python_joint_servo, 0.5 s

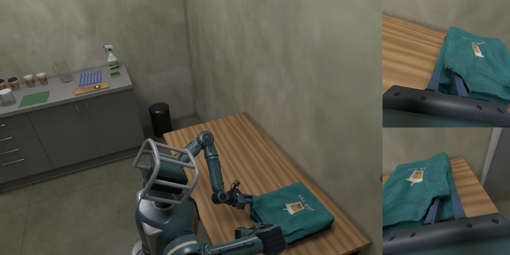R joints 116 20 -144 128 -162 74 -42, 497 -126 891, 89 2 -46, 2 -100 0, 26. L joints 107 24 -133 128 -161 82 129, 489 109 893, 89 1 -46, 3 -100 2, 26. Torso joints 327. Base. Camera -36 -831 2095, 21 80 -56, 95 -31 -10
right.servo_j([2.023, 0.344, -2.519, 2.234, -2.836, 1.299, -0.733])
right.gripper.move(0.026)
left.servo_j([1.868, 0.423, -2.313, 2.231, -2.805, 1.436, 2.257])
left.gripper.move(0.026)
torso.move(0.327)
base.move(0.000, 0.000, 0.000)

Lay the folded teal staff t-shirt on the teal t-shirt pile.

right.servo_j([2.002, 0.499, -2.369, 2.364, -2.699, 1.331, -0.932])
left.servo_j([1.931, 0.467, -2.264, 2.362, -2.641, 1.435, 2.222])
torso.move(0.325)
